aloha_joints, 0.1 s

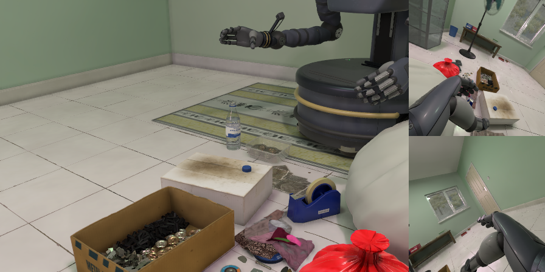R joints -32 14 1 124 11 6 67, 437 -207 399, 75 65 -14, 64 -65 41, 96, tips 15 -12 123, 21 106 124, 4 106 125, -13 107 122, -28 104 102. L joints -41 18 26 127 58 -30 42, 384 333 333, 60 -64 -47, -72 -69 1, 67, tips 15 -7 125, 21 -89 126, 4 -90 125, -12 -92 122, -28 -93 108. Torso joints 157. Camera 1215 1123 622, -40 -85 -36, -90 44 -4
[-0.708, 0.307, 0.462, 2.223, 1.019, -0.519, 0.724, 0.70, 0.015, -0.007, 0.125, 0.021, -0.089, 0.126, 0.004, -0.090, 0.125, -0.012, -0.092, 0.122, -0.028, -0.093, 0.108, -0.555, 0.243, 0.018, 2.173, 0.192, 0.101, 1.174, 1.00, 0.015, -0.012, 0.123, 0.021, 0.106, 0.124, 0.004, 0.106, 0.125, -0.013, 0.107, 0.122, -0.028, 0.104, 0.102, 0.157]

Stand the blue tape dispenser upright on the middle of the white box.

[-0.574, 0.182, 0.445, 2.275, 0.611, -0.729, 0.962, 0.76, 0.015, -0.002, 0.125, 0.021, -0.091, 0.126, 0.004, -0.091, 0.125, -0.013, -0.092, 0.122, -0.028, -0.093, 0.108, -0.555, 0.243, 0.017, 2.171, 0.192, 0.102, 1.174, 1.00, 0.015, -0.012, 0.123, 0.021, 0.106, 0.124, 0.004, 0.106, 0.125, -0.013, 0.107, 0.122, -0.028, 0.104, 0.102, 0.157]
